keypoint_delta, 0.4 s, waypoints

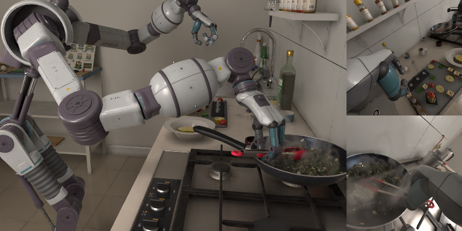R 258 382 833, 6 100 2, 39 -1 -92, 23, tips 22 35 153, 30 79 154, 6 78 154. L 148 186 1612, -7 99 -16, -90 1 44, 7, tips 24 -38 133, 26 -78 135, 9 -54 93. Base. Camera 480, 0 32 95, 100 0 0

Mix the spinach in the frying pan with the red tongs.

R500500500506499487494500514t502523493i500485495m500490496 L500500500496500502504500498t500500500i500500500m500500500 B500500500
